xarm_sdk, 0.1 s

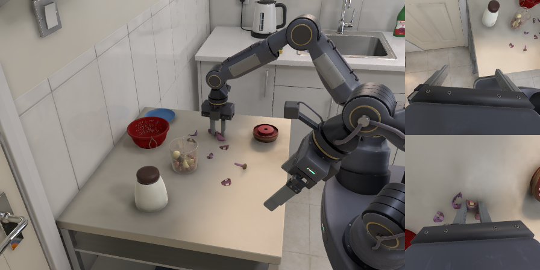R 546 -283 894, 0 0 -100, -99 10 0, 27. L 309 283 1150, 53 -12 -84, -21 -98 0, 110. Base. Camera 315 846 1610, 21 -82 -53, -97 -23 -3
right.set_servo_cartesian([545.7, -283.5, 894.5, -179.8, -0.2, -96.0])
right.set_gripper_position(207)
left.set_servo_cartesian([308.6, 283.0, 1150.5, 179.8, -33.1, -12.1])
left.set_gripper_position(850)
base.move(0.0, 0.0, 0.0)

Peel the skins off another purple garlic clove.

right.set_servo_cartesian([545.3, -283.3, 889.2, -180.3, 0.0, -96.0])
right.set_gripper_position(54)
left.set_servo_cartesian([309.0, 282.9, 1150.5, 179.8, -33.2, -12.1])
base.move(0.1, 0.0, 0.0)
